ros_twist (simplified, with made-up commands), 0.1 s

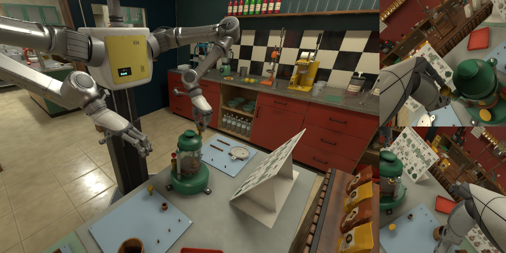R 493 -286 344, 0 0 -100, 94 35 0, 104, tips 6 -38 115, 24 142 112, 6 143 112, -11 143 108. L 523 80 285, -1 -1 -100, -99 17 1, 11, tips 15 -31 134, 17 -69 135, 7 -48 68, -11 -47 60. Base. Camera 980 -506 700, -59 65 -48, 74 67 0

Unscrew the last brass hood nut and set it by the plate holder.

right_twist: {linear: {x: 0.001, y: -0.005, z: -0.002}, angular: {x: 0.00, y: 0.00, z: 0.00}}
right_gripper: {position: 0.104}
right_thumb: {thumb_x: 0.000, thumb_y: 0.000, thumb_z: 0.000}
right_index: {index_x: 0.000, index_y: 0.000, index_z: 0.000}
right_middle: {middle_x: 0.000, middle_y: 0.000, middle_z: 0.000}
right_ring: {ring_x: 0.000, ring_y: 0.000, ring_z: 0.000}
left_twist: {linear: {x: -0.001, y: -0.002, z: 0.003}, angular: {x: -0.02, y: -0.01, z: 2.01}}
left_gripper: {position: 0.000}
left_thumb: {thumb_x: 0.000, thumb_y: 0.000, thumb_z: 0.000}
left_index: {index_x: 0.000, index_y: 0.000, index_z: 0.000}
left_middle: {middle_x: 0.000, middle_y: 0.000, middle_z: 0.000}
left_ring: {ring_x: 0.000, ring_y: 0.000, ring_z: 0.000}
cmd_vel: {linear: {x: 0.000, y: 0.000}, angular: {z: 0.00}}
